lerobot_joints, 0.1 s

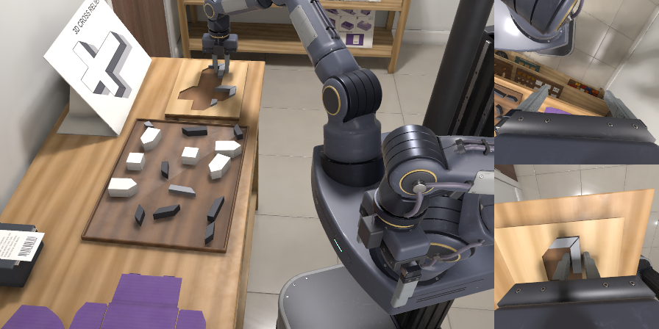R joints 77 47 20 54 -25 64 -128, 263 -744 30, 0 0 -100, -94 34 0, 26. L joints -34 -26 -17 120 -27 92 20, 230 278 296, 0 0 -100, 0 100 0, 110. Torso joints 463. Base. Camera 534 646 930, -18 -70 -69, -97 26 -1
{"right_j1.pos": 77.4, "right_j2.pos": 46.6, "right_j3.pos": 20.0, "right_j4.pos": 54.2, "right_j5.pos": -25.1, "right_j6.pos": 64.1, "right_j7.pos": -128.1, "right_grip.pos": 24, "left_j1.pos": -34.1, "left_j2.pos": -26.3, "left_j3.pos": -17.3, "left_j4.pos": 120.3, "left_j5.pos": -26.5, "left_j6.pos": 91.8, "left_j7.pos": 19.7, "left_grip.pos": 100, "t1.pos": 463.2, "forward.pos": 0.0, "left.pos": 0.0, "turn_left.pos": 0.0}

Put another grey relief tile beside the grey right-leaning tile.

{"right_j1.pos": 77.4, "right_j2.pos": 45.8, "right_j3.pos": 20.2, "right_j4.pos": 53.9, "right_j5.pos": -24.9, "right_j6.pos": 65.1, "right_j7.pos": -128.2, "right_grip.pos": 24, "left_j1.pos": -34.1, "left_j2.pos": -26.3, "left_j3.pos": -17.3, "left_j4.pos": 120.3, "left_j5.pos": -26.5, "left_j6.pos": 91.8, "left_j7.pos": 19.7, "left_grip.pos": 100, "t1.pos": 463.2, "forward.pos": 0.1, "left.pos": -0.3, "turn_left.pos": 0.0}
